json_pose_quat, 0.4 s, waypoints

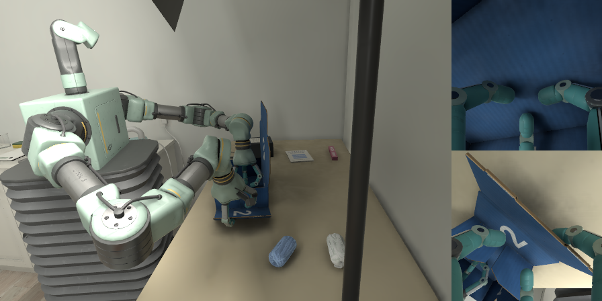R 475 -146 840, 16 40 -90, -97 -9 -21, 60, tips 0 -36 138, 34 20 141, -33 19 140. L 524 112 785, 1 -17 -98, -2 98 -18, 32, tips 0 23 131, 21 -12 133, -21 -12 133. Base. Camera 477 -877 1273, -2 95 -32, 100 -1 -9
{"right": {"position": [0.475, -0.146, 0.840], "rotation": [0.209, -0.735, 0.641, 0.073], "gripper": 0.060, "thumb": [0.000, -0.036, 0.138], "index": [0.034, 0.020, 0.141], "middle": [-0.033, 0.019, 0.140]}, "left": {"position": [0.524, 0.112, 0.785], "rotation": [0.007, -0.008, 0.996, -0.088], "gripper": 0.032, "thumb": [0.000, 0.023, 0.131], "index": [0.021, -0.012, 0.133], "middle": [-0.021, -0.012, 0.133]}, "base": [0.000, 0.000, 0.000]}

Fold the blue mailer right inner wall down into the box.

{"right": {"position": [0.464, -0.083, 0.915], "rotation": [0.238, -0.750, 0.609, 0.094], "gripper": 0.104, "thumb": [0.000, -0.056, 0.146], "index": [0.059, 0.034, 0.149], "middle": [-0.048, 0.027, 0.147]}, "left": {"position": [0.520, 0.116, 0.764], "rotation": [-0.002, -0.010, 0.995, -0.103], "gripper": 0.046, "thumb": [0.000, 0.044, 0.142]}}
